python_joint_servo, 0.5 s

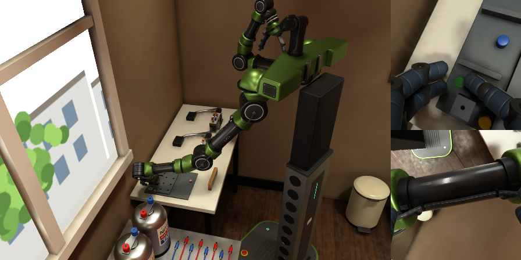R joints -5 79 126 -4 115 2, 275 -195 1551, 0 0 -100, 100 0 0, 126, tips 0 -75 146, 12 74 147, -12 74 147. L joints 41 32 49 29 -106 -5, 583 500 894, 54 -18 -82, -63 -74 -25, 17, tips 0 18 145, 12 -17 146, -12 -16 146. Torso joints 741. Base. Camera -663 1274 2261, 60 -56 -58, -71 -70 -5
right.servo_j([-0.091, 1.382, 2.203, -0.064, 2.000, 0.043])
right.gripper.move(0.126)
right.move_thumb(0.000, -0.075, 0.146)
right.move_index(0.012, 0.074, 0.147)
right.move_middle(-0.012, 0.074, 0.147)
left.servo_j([0.719, 0.560, 0.860, 0.508, -1.849, -0.090])
left.gripper.move(0.017)
left.move_thumb(0.000, 0.018, 0.145)
left.move_index(0.012, -0.017, 0.146)
left.move_middle(-0.012, -0.016, 0.146)
torso.move(0.741)
base.move(0.000, 0.000, 0.000)

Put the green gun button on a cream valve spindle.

left.servo_j([0.714, 0.577, 0.781, 0.501, -1.792, -0.116])
left.gripper.move(0.018)
left.move_index(0.012, -0.017, 0.147)
left.move_middle(-0.012, -0.017, 0.146)
